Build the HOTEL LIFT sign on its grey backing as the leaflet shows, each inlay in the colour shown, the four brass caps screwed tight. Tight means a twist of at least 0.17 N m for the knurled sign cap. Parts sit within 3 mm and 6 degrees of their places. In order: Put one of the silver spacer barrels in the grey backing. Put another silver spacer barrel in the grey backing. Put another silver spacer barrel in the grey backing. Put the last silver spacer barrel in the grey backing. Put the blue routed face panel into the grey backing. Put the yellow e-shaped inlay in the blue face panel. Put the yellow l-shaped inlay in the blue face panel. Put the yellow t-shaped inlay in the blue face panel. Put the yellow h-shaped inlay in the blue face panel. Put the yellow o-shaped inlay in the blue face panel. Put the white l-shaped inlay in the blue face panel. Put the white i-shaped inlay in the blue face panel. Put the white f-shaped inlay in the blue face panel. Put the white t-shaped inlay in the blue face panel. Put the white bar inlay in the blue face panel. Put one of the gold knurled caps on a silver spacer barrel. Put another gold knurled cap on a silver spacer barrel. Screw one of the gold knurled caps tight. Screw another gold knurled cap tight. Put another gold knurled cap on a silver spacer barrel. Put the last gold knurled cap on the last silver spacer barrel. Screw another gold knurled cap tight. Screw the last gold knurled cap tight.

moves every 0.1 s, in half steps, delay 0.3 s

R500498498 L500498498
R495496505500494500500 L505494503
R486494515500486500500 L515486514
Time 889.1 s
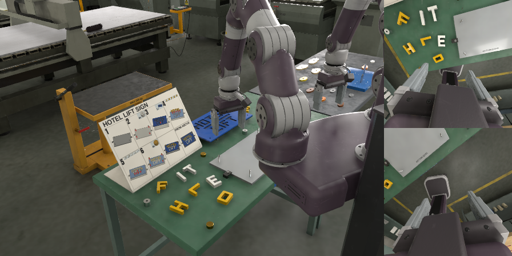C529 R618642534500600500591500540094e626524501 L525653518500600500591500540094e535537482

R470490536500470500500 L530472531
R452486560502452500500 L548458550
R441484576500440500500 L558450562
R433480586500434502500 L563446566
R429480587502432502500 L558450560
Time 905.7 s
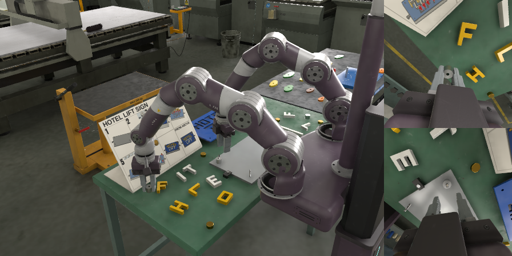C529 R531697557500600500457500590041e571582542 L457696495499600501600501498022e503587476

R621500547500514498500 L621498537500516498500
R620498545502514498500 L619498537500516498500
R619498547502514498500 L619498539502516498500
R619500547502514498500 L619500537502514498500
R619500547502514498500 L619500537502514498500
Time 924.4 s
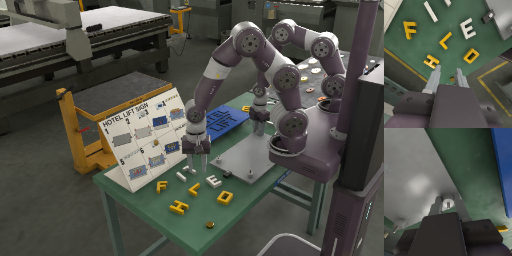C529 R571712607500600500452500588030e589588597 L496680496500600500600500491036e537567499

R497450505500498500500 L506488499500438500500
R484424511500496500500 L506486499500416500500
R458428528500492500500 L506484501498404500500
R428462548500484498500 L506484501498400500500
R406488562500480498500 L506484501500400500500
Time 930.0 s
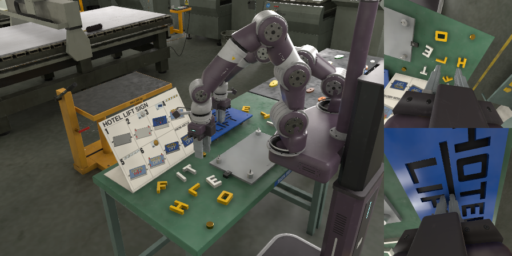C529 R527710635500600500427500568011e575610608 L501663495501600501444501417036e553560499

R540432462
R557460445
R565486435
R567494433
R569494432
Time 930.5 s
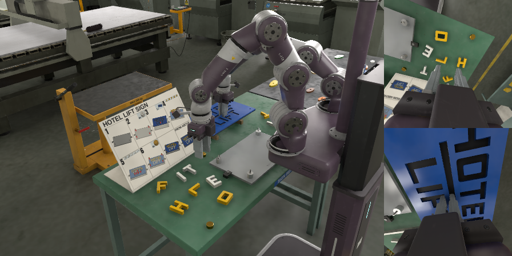C529 R533697629500600500427499568011e581593602 L501663495501600501444501417036e553560499

R571494432
R570494430500500500500 L504498499500500502500
R570494430
R570494430
R569496432
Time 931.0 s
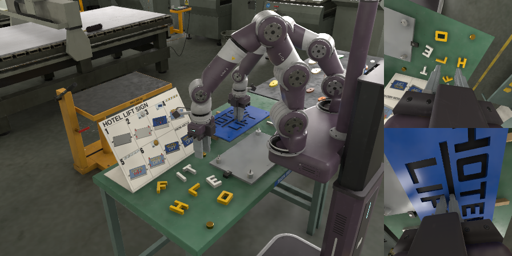C529 R551697611499600500427499568011e590582592 L501663495501600501444501417036e553560499

R562496427
R550496419
R529496413
R501494408
R480496412 L502498500
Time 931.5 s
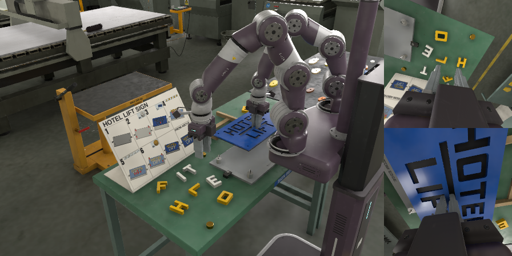C529 R568697591499600501427499569011e597575581 L501663495500600501444501417036e553560499

R469498420
R475504442
R489512472
R499514492
hold
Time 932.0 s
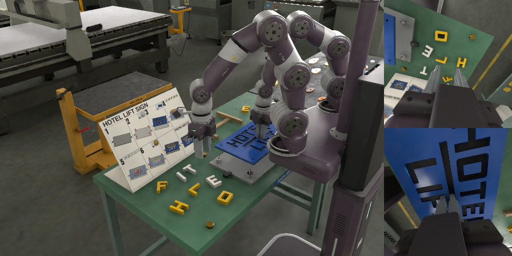C529 R565697569500600501427499569011e594577568 L501663495500600501444501417036e553560499

R502496500
hold
hold
R500504500
R500514502
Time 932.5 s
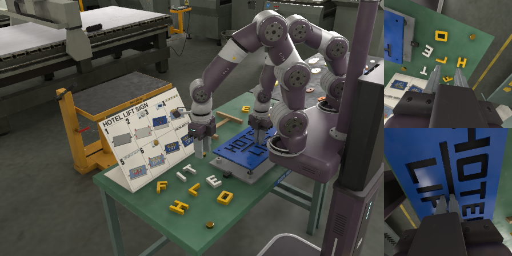C529 R564700566500600501427500568011e592578568 L501663495500600501444501417036e553560499

R502514502
R500510500
R502512500
R502514500
R502512500
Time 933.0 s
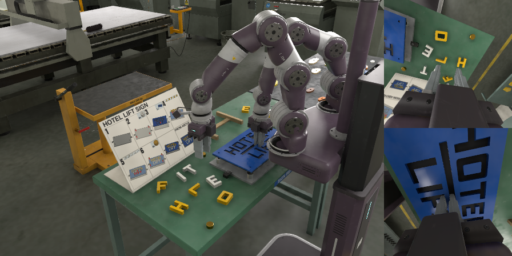C529 R564703566500600501427500568011e589581568 L501663495500600501444501417036e553560499

R502508500
R502502500
hold
hold
R502502500498500500515 L502498500500500500536
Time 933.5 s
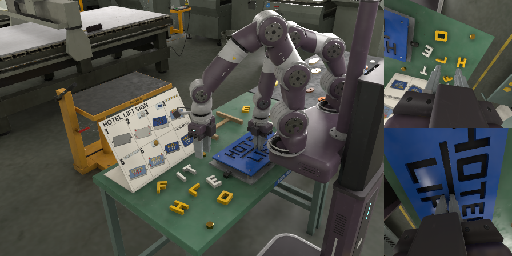C529 R564708566500600501427500568011e587584567 L501663495500600501444501417036e553560499

R502502500498500500503
hold
R502498502
R502500502
R502502502
R502492502 L503502504500512500500
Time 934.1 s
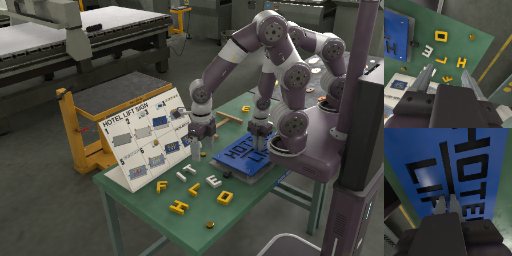C529 R564708566500600500427500568014e586584568 L501663495500600501444501417072e553560499

R502474502 L499510508500534500500
R502458520500506500500 L496518513500558500500
R504448552500514500500 L495528517500582500500
R504454585500524500500 L495534519500598500500
R504478609502532500500 L493534520502602502500
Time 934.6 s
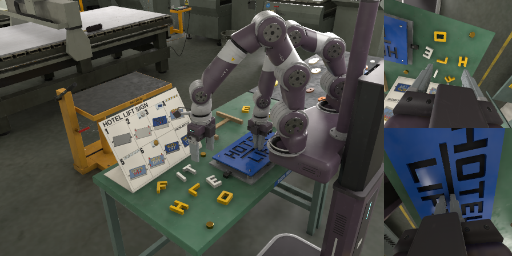C529 R564704567500600500427500569014e590580569 L501665496501600501430501429072e550561500

R501494624502536500500 L493536520502602500500
R501500628502536500500 L493536520500602500500
R503500628502536500500 L493536520500602502500
R505500627502536500500 L493534520502602502500
R505500627502536500500 L493534520502602500500
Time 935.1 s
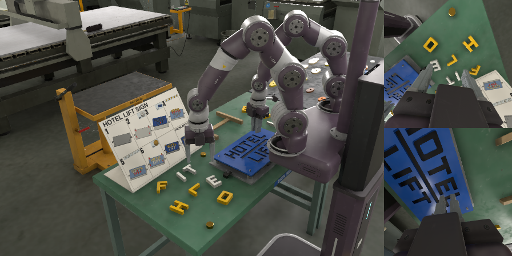C529 R564697593499600499448500585014e595577586 L498675501501600500401501514072e541565502

R506498629504536499500 L493534518500602500500
R505498627504536497500 L493534518500602502500
R503500626502536500500 L495534519502600500500
R503500628502536500500 L493536520502602500500
R505498625504536499500 L493536518502602502500
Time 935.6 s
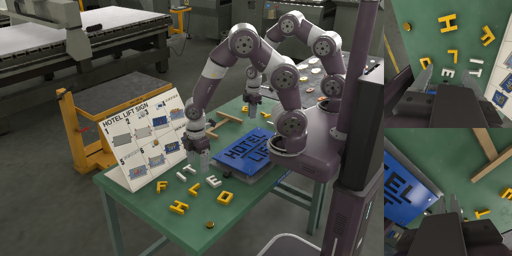C529 R564697628499600499479501598014e596583606 L495685507501600499457501590072e533571505

R505498625504538499500 L495544515500596502500
R505500625502536500500 L496552511500582502500
R504512607502530500500 L499550504500560500500
R502534577502522500500 L502536500500536500500
R502542544502514502500 L504520499500518502500
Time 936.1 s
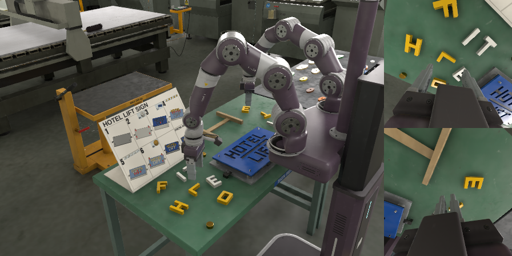C529 R565697662500600499514501599014e598596623 L493697512500600499548501588072e523579508

R503536518
R503522504 L502500498
hold
R500500498502500500500
hold
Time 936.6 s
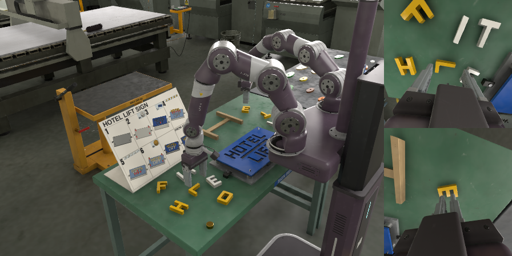C529 R565705677500600499528501596014e597607631 L493705512499600499568501573072e520583509

hold
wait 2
L500498498
hold
hold
L502498500
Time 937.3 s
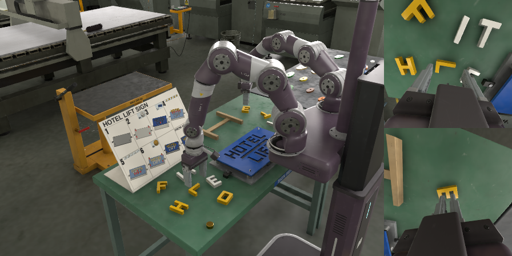C529 R565706677500600500528500596014e597607630 L493705512499600499568501573072e520583509

hold
R502498500500500500540
R502498500500500500540
R502498500500500500540
R502498498500500500520
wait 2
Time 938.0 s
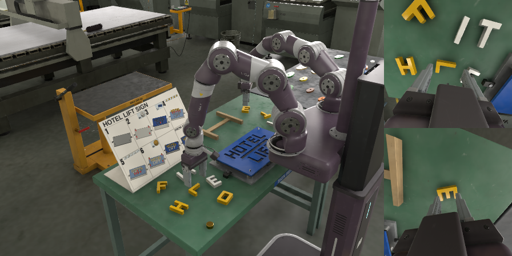C529 R565706677500600500528500596062e597608631 L493705512499600499568501573072e520583509

R502500500
R502508500
R504518497
R504528497
R502534498
